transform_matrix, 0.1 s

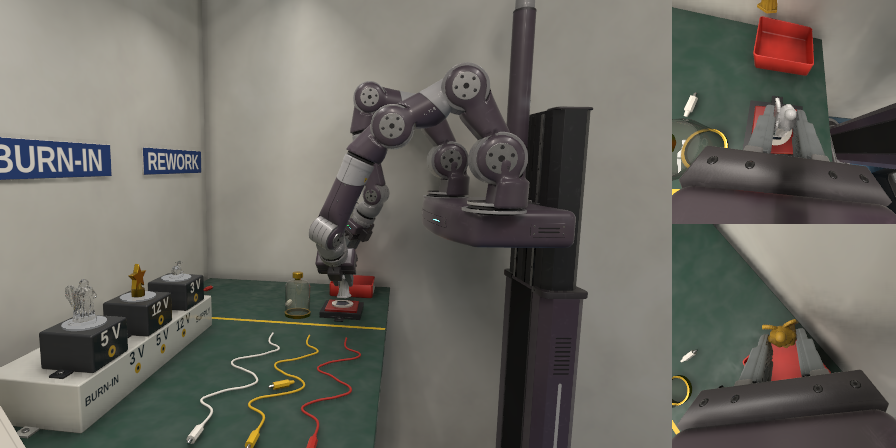R 352 -277 118, 39 -34 -86, -66 -75 0, 34. L 366 -39 90, -21 -71 -67, -97 25 4, 27. Camera 425 1134 393, -3 -99 -13, -100 3 1
right matrix: 0.645 -0.659 0.387 0.352 -0.562 -0.752 -0.344 -0.277 0.517 0.004 -0.856 0.118; gripper: 0.034
left matrix: -0.135 -0.968 -0.214 0.366 -0.655 0.249 -0.714 -0.039 0.744 0.044 -0.667 0.090; gripper: 0.027

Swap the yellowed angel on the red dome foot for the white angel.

right matrix: 0.645 -0.659 0.387 0.352 -0.562 -0.752 -0.344 -0.277 0.518 0.004 -0.856 0.118; gripper: 0.029
left matrix: -0.128 -0.970 -0.208 0.367 -0.666 0.240 -0.707 -0.039 0.735 0.048 -0.676 0.085; gripper: 0.023
